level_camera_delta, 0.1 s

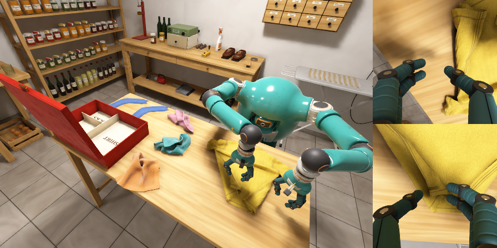R 250 638 452, 2 100 0, 94 -1 -34, 40, tips 0 -29 145, 12 28 146, -12 28 147. L 413 634 349, 0 100 2, -57 -1 82, 31, tips 0 25 145, 12 -24 147, -12 -23 147. Base. Camera 714, 3 63 78, 100 -5 0

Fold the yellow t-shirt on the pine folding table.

R512505482500503501500t500500500i500500500m500500500 L490501489499501501501t500500500i500500500m500499500
